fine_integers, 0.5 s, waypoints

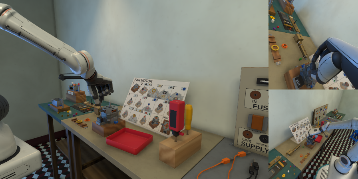R 502 -121 145, 25 -1 -97, 87 44 22, 0, tips 25 54 155, 27 77 157, 9 63 97, -14 58 87, -30 57 79. Base. Camera -80 -742 366, 81 56 -17, 57 -82 -1
50220,-12122,14509,15383,24721,1843,0,2458,5425,15471,2681,7745,15683,943,6252,9676,-1396,5797,8683,-3049,5655,7867,0,0,0

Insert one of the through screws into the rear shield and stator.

50215,-12088,14182,15390,24726,1820,0,2505,5693,15358,2713,7533,15572,943,6254,9691,-1408,5815,8683,-2993,5650,7875,-6,-22,0
